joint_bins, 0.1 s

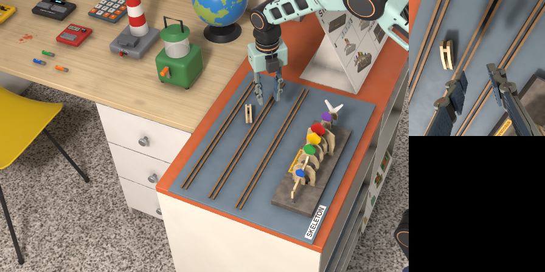R joints 1 51 -17 80 16 51 26, 604 -114 107, -1 0 -100, -74 -68 1, 36. Torso joints 366. Base. Camera 106 1025 1277, 37 -58 -73, -88 -46 -9

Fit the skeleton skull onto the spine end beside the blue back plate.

127 138 125 113 131 134 143 67 128 128 128 128
